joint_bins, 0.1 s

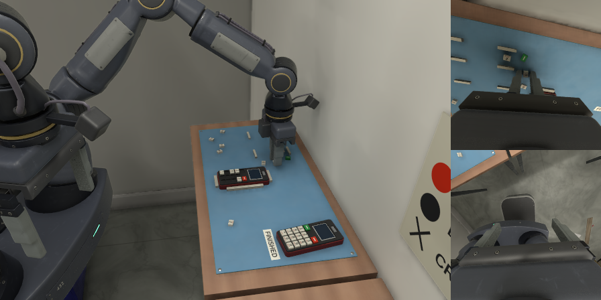R joints -15 -2 21 114 -16 80 41, 285 -120 218, 0 0 -100, 0 -100 0, 110. L joints 8 42 -4 77 -20 58 22, 553 323 15, 0 0 -100, 39 -92 0, 18. Torso joints 524. Base. Camera 559 -406 533, -15 81 -56, 99 17 -3

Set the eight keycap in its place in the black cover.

128 128 128 128 128 128 128 255 128 128 128 128 128 128 128 15 128 128 128 128
